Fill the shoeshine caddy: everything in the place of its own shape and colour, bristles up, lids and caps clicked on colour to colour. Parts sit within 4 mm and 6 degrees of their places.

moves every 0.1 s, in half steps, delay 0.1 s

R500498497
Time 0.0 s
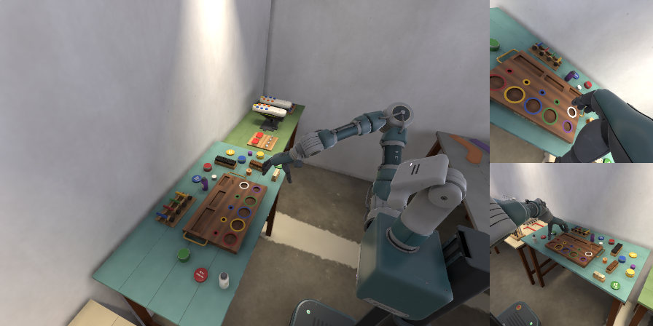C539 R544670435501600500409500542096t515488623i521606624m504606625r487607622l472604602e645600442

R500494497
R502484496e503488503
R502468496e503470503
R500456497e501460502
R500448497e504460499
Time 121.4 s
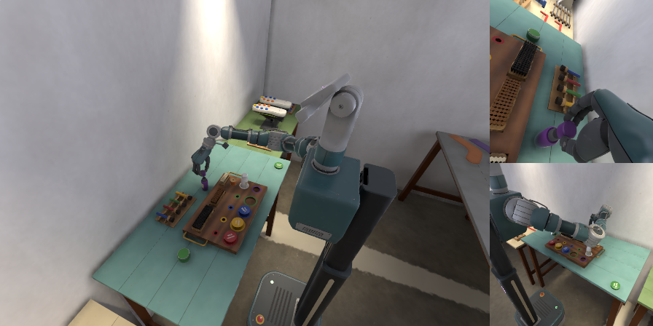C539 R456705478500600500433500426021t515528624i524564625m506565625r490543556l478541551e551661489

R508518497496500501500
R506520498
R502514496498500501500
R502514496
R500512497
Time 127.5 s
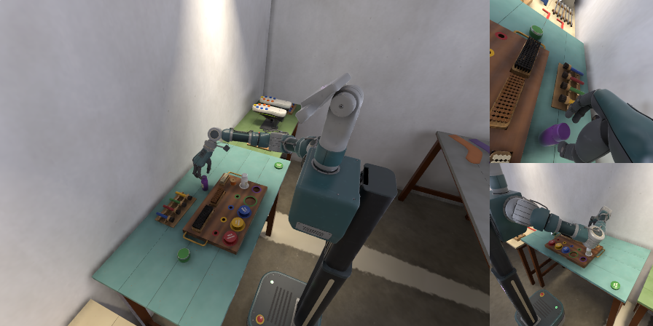C539 R457708477500600501433501426037t515521625i524573626m506573625r490541565l479539559e552662488

Rt500505500i500494500m500495500
Rt500505500i500494500m500495500
Rt500505500i500494500m500495500
Rt500505500i500494500m500495500
Rt500505500i500494500m500495500
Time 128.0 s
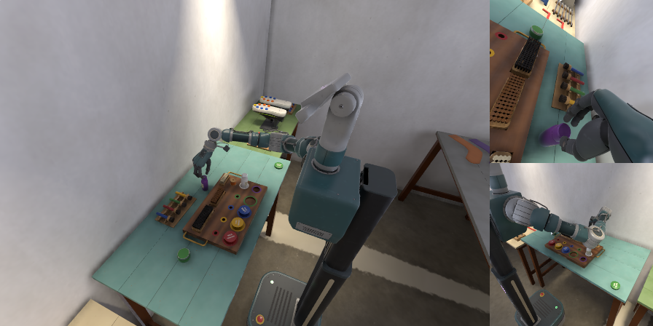C539 R457708477500600501433501426020t515529625i524564626m506565625r490540566l478539560e552662488

Rt500505500i500494500m500495500
Rt500505500m500495500
Rt500503500i500499500m500498500
Rt501510497i499494498m500495498r500500499l501500499
Rt500502500i500499500m500498500r500500501l501500500
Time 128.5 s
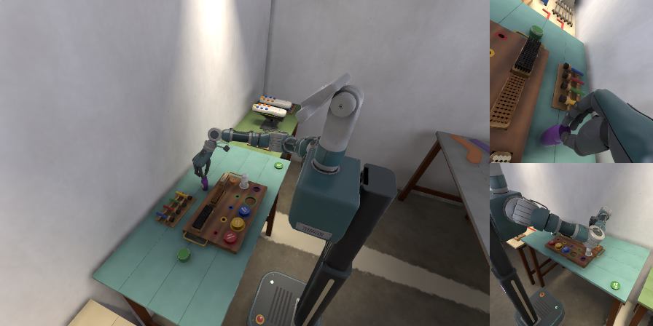C539 R457708477500600501433501426006t515536625i524557626m506558625r490540566l478539560e552662488

R500502497499500498500t501508498i499496499m500496499r500500499l500500499
R502508496t501513495i498494498m499494498r500500497l500500498
R504516495t500497500i500502500m500500501r499500500l500500501
R508524494m500502501r500500501l500500501
R510532497t500494502
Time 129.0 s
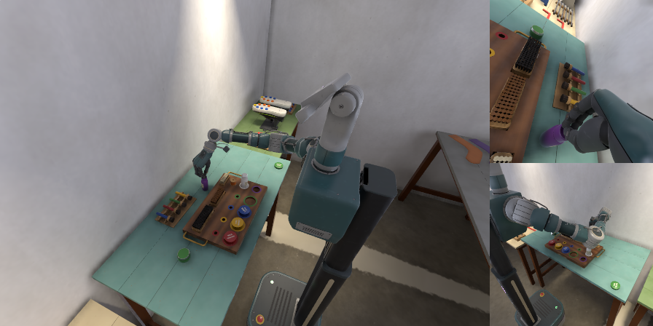C539 R457710477500600500433500426000t515544622i523552624m506553624r490540564l479539558e552663488

R512540496t500494503i501505502
R510540497t500498501i501502501m500501501
Rt501504499i500498500m500497499r500501498l501500498
Rt502509496i499495498m500494497r500500497
R509536498t501507497i499497499m500496498l501500497
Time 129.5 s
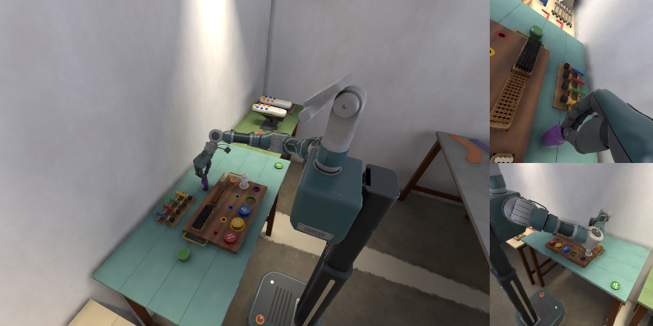C539 R458710477498600500433499426000t515543622i523553624m506554624r490540565l479539559e552663488

R504522499t501506498m500498499r500500497
R500508500t501504499i500498500m500499500r500500497l501500498
R500496500t501505499r500500497l500500498
R500486500m500498499r500500497l500500498
R500486497t500494502i501504501m500503501r500500502l500500502
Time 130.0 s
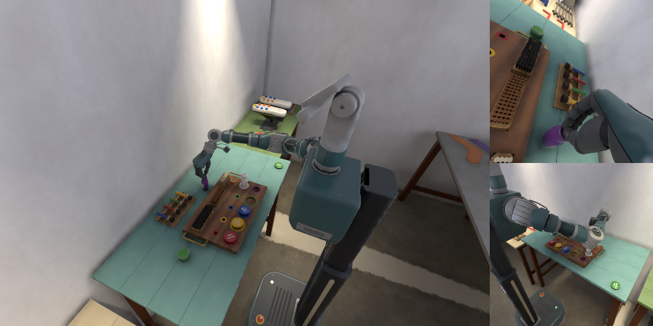C539 R457710477501600500433501426000t515544622i523552624m506552624r490540561l479539555e551663488

hold
R502496496
Rr500500502l500500502
Rt500496500i500503500m500504500r500500502l500500502
Rt500491500i500508500m500509501
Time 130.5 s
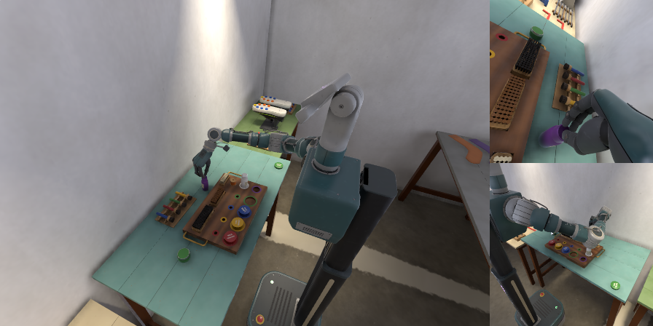C539 R457708477501600501433501426003t515538624i524556625m506555625r491540563l479539557e552662488

Rt500486500i500513500m500514501r500500502l500500502
Rt500484500i500515500m500516500l500500501
Ri500511500m500511500
hold
hold
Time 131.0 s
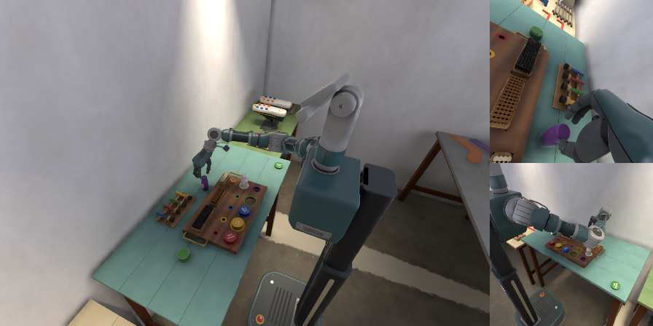C539 R457708477501600501433501426036t515522624i524572625m506573625r491540566l479539560e552662488

hold
hold
R503502498
R503508498500500503500
R502514499
R500516497
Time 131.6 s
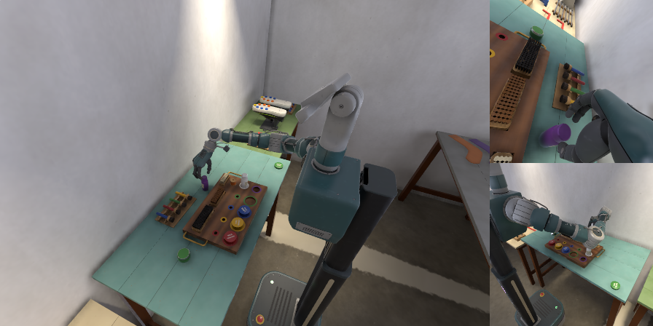C539 R457709477500600500433500426040t515519624i524574625m506574625r491540566l479539560e552663488

R500516497
R502514496
hold
hold
R500498497
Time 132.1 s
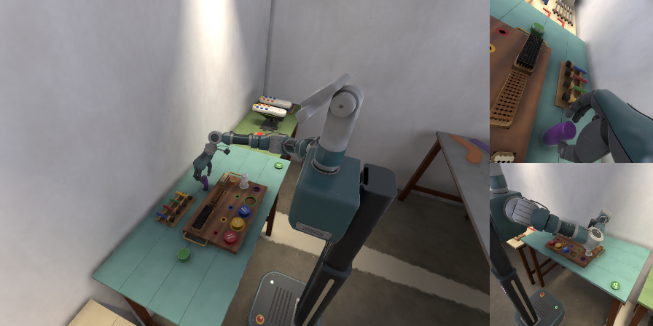C539 R457713477499600500433500426040t515519624i524574625m506574625r491540566l479539560e552664487

hold
Rt500503500i500498500m500497500
Rt500508500i500492500m500492500
Rt500512500i500488500m500489500
Rt501506499i499498500m500497499l500500499
Rt500498500i500499500m500499500l501500500
Rt501506498i499497499m500496498
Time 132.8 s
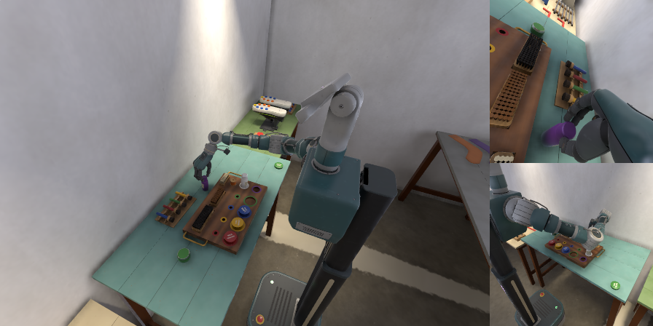C539 R457713477499600500433500426026t515526624i524567625m506568625r491540566l479539559e552664487

Rt501515496i499490498m500490497r499500498l500500498
Rt502525492i498487496m499487495r500500497l500500497
Rt502525492m499487495
R500500497r500500497l501501497
R500498497503500500500r500500497
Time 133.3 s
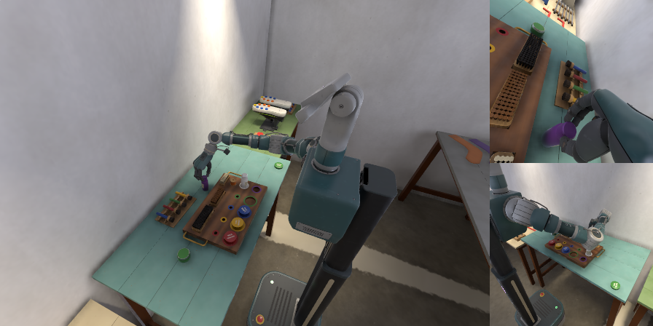C539 R457713477499600500433500426022t515528624i523564625m506565625r491540563l479539557e552664487

R502480496l501501498
R503462498r500500497l500500498
R502468499
R502486499r500501497l500500498
hold
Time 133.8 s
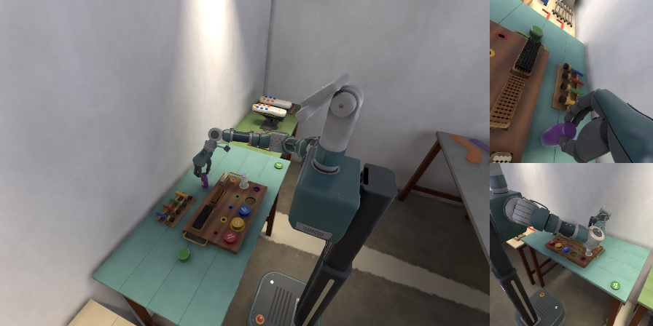C539 R457708477499600501433501426022t515528624i523564625m505565625r491540559l479540553e552663488

hold
Rr499501499l500501499
R502494496
R509480496e504488509
R519464496500498500500r500501499l500501499
R542450496500494500500
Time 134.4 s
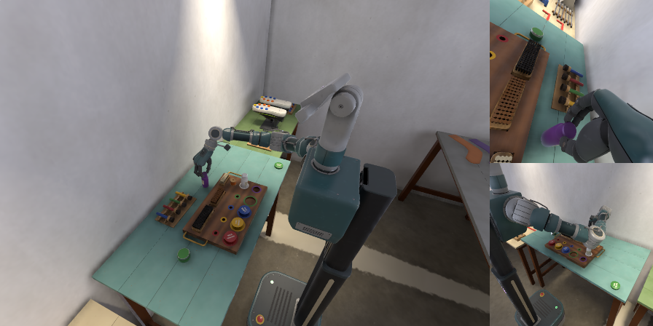C539 R458705477499600501433501426022t515528624i523564625m505565625r490541557l478541552e553662489

R562444493500492500500
R577440492499490498500
R584442492499490498500
R586444491500490500500
R587448490500488500500
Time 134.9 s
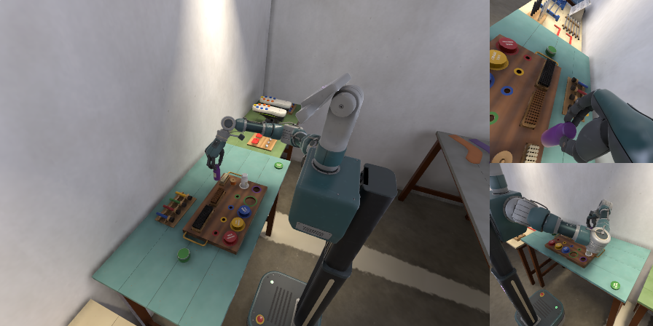C539 R477691476499600501439501421022t515528624i523564625m505565625r490542556l478542551e567655496

R588450491500488497500
R591452492500490497500e576446515
R593456490499490498500
R596462491499490498500t501524492r500501500
R597478492499490498500
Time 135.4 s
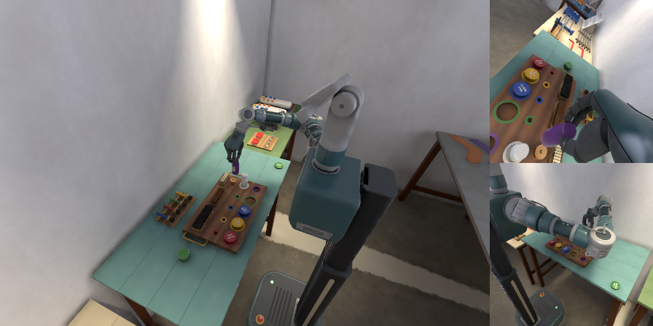C539 R501678474500600501447501415022t515528624i523564625m505565625r490542556l478542551e589643500

R596494491499490498500
R588524491500488500500
R575552494500488500500
R554578495499490498500
R532588496499490498500
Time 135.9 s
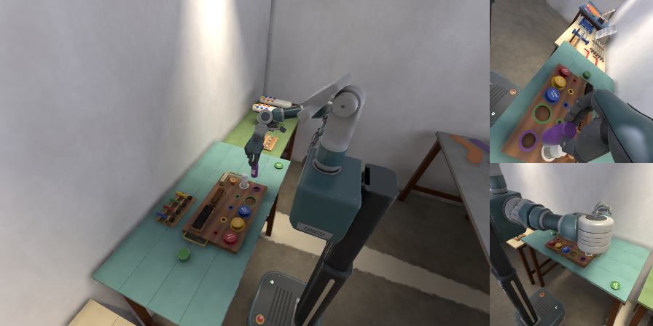C539 R525684473500600501456501410022t514528624i523564625m505565625r490543556l478542551e610619497

R516582498500492500500
R507564500500494500500
R503534498
R502510496
hold
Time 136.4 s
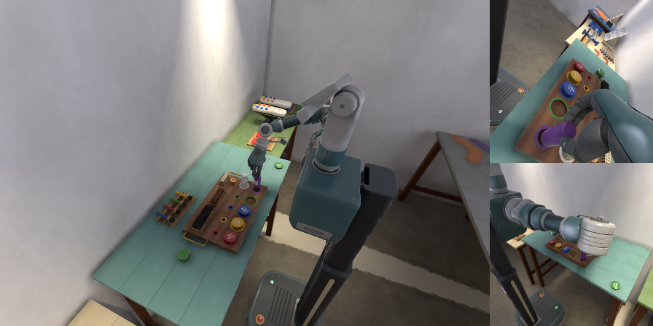C539 R528701472500600500461500408022t514528624i523564625m505565625r490543556l478542551e609622497

hold
hold
R498510494
R497520490
R500520490498500501500
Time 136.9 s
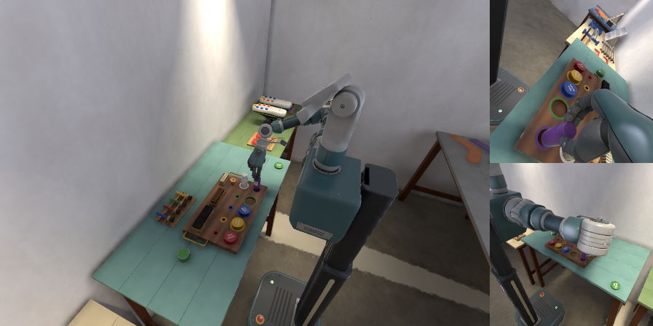C539 R528702472500600501461501408022t514528624i523564625m505565625r490543556l478542551e609623497

R502514496
R503514498
R500514497
R500514497
R500514497
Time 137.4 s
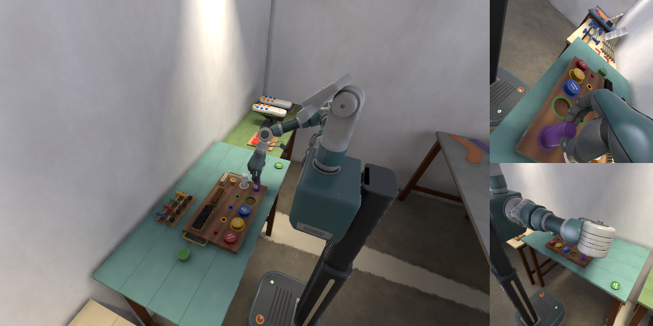C539 R528707471500600500461500408022t514528624i523564625m505565625r490543556l478542551e608626498

R500508497
R500502497
hold
hold
Rt501513497i499495499m500494498
R500498497500498500500t499500500i500499500m500499500
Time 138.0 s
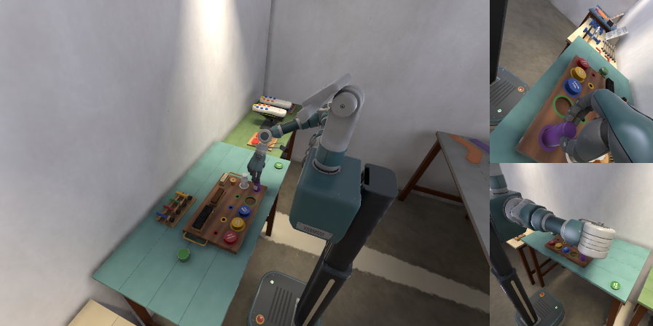C539 R528709471500600500461500408022t514528624i523564625m505565625r490543556l478542551e608627498

Rt500499500i500501500m500501500
Rt500499500i500502500m500502500
Rt500499500i500502500m500502500
Rt500498500i500503500m500503500
R500498497t501491500i500509500m500508500r500499502l500498502
R500494497t501487500i500514500m500513500r500498506l501498503
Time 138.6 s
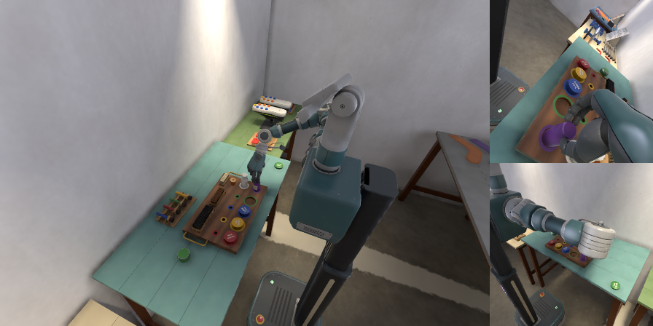C539 R528709471500600500462500407028t514525624i523567625m505568625r490543556l478542551e608627498

R500478497t501483500i500518500m501517500r500499505l501498506
R504458502t500486500i500515500m501514500r500499503
R517448522t500491500r500500502
R535454546m500504500r500500502l500500502
R547482570r500500503l500500502
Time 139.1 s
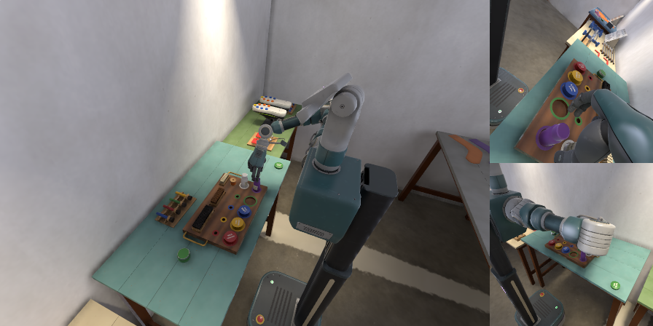C539 R529701473500600500462500407068t515506624i523588625m506588625r490541562l479540557e610621497

R554512582
R556532585502500499500r500500502
R556540585l500500501
R554544582r500499501
R553544580
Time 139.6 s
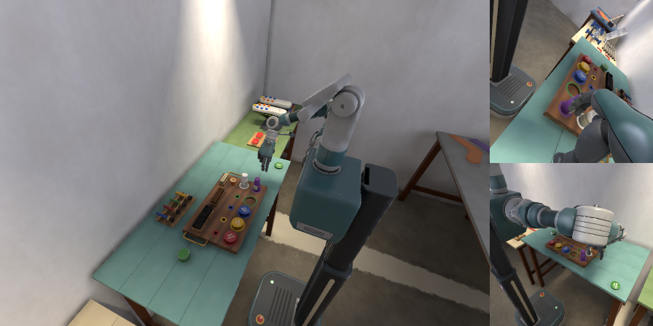C539 R543704495500600500462500408070t515504624i523589625m506589625r490541565l479539559e613613495

R554546579
R556548581
R554550579
R552550576503500500500
R542548563
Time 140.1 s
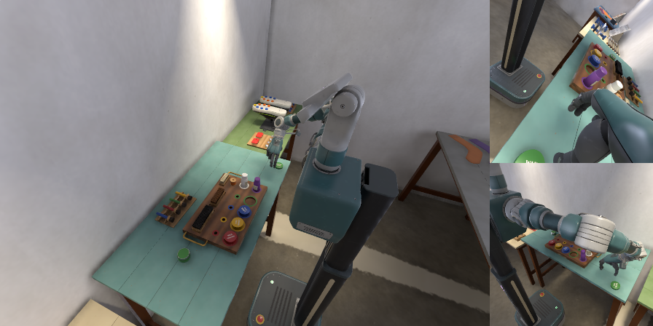C539 R558717518500600500462500408070t515504624i523589625m506589625r490540566l479539560e610621497

R532542546
R517524522
hold
R500498497
hold
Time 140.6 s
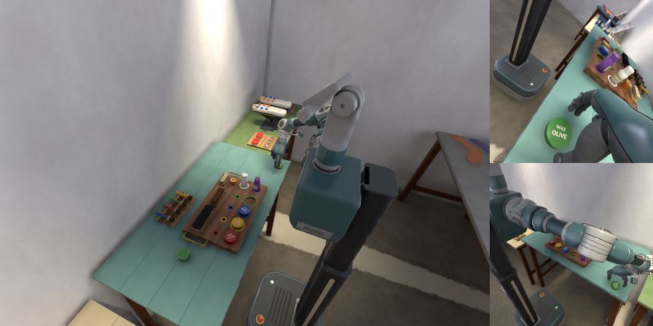C539 R565726529500600500462500408070t515504624i523589625m506589625r490540566l479539560e607631498

R500500497
R502512496499500498500
R505526494499502498500
R505528494
R505524496
